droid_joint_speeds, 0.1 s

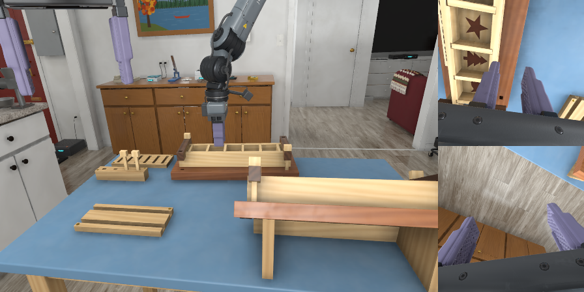R joints 124 -7 -122 116 -44 16 -149, 317 47 1227, 0 0 -100, 0 100 0, 94. L joints -43 87 -59 125 16 -36 -45, -18 392 972, 0 1 -100, 83 -56 0, 32. Torso joints 765. Base. Camera 680 42 1263, -83 41 -37, 46 89 -5

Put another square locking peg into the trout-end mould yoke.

[0.00, 0.00, 0.00, 0.01, 0.00, 0.00, 0.00, 0.00, -0.32, -0.84, -0.14, 0.05, 0.87, -0.44, -1.20, 0.66, 0.001, 0.000, 0.000, 0.00]
